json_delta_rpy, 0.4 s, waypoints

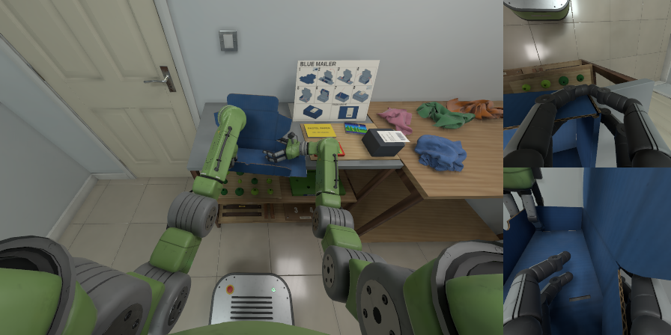R 660 -73 892, 30 89 -34, 95 -29 9, 47, tips 18 -32 146, 18 31 147, -18 32 147, -18 -31 146. L 563 132 890, 2 26 -97, 11 96 26, 0, tips 18 7 143, 18 -4 142, -18 -18 144, -18 9 144. Base. Camera 103 1 1462, 62 1 -79, 1 -100 0

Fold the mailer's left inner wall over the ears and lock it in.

{"right": {"position": {"x": -3.5, "y": 2.0, "z": -23.2}, "rotation": {"roll": -1.5, "pitch": -0.4, "yaw": 0.3}, "grip": 0.34, "thumb": {"thumb_x": 0.0, "thumb_y": 0.6, "thumb_z": 0.7}, "index": {"index_x": 0.0, "index_y": -4.0, "index_z": 0.0}, "middle": {"middle_x": 0.0, "middle_y": -0.1, "middle_z": 0.1}, "ring": {"ring_x": 0.0, "ring_y": -18.9, "ring_z": 3.0}}, "left": {"position": {"x": 2.2, "y": -0.9, "z": -1.2}, "rotation": {"roll": -0.1, "pitch": 0.1, "yaw": 0.0}, "thumb": {"thumb_x": 0.0, "thumb_y": 4.9, "thumb_z": 2.1}, "index": {"index_x": 0.0, "index_y": -5.9, "index_z": 3.1}, "middle": {"middle_x": 0.0, "middle_y": -4.1, "middle_z": 2.2}, "ring": {"ring_x": 0.0, "ring_y": -2.6, "ring_z": -0.5}}}
